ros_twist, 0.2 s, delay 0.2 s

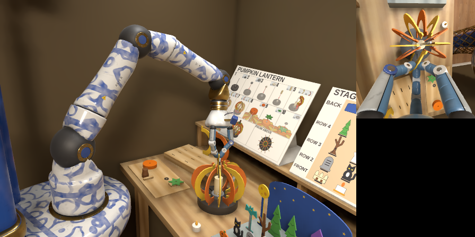R 488 -177 156, -27 -21 -94, -58 82 -2, 0, tips 0 -8 145, 5 5 144, -5 5 144. Base. Camera -342 -685 616, 73 60 -33, 64 -77 1

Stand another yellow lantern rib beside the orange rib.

twist: {linear: {x: -0.001, y: 0.000, z: -0.023}, angular: {x: 0.00, y: 0.00, z: 0.00}}
gripper: {position: 0.028}
thumb: {thumb_x: 0.000, thumb_y: 0.000, thumb_z: 0.000}
index: {index_x: 0.000, index_y: 0.000, index_z: 0.000}
middle: {middle_x: 0.000, middle_y: 0.000, middle_z: 0.000}
cmd_vel: {linear: {x: 0.000, y: 0.000}, angular: {z: 0.00}}
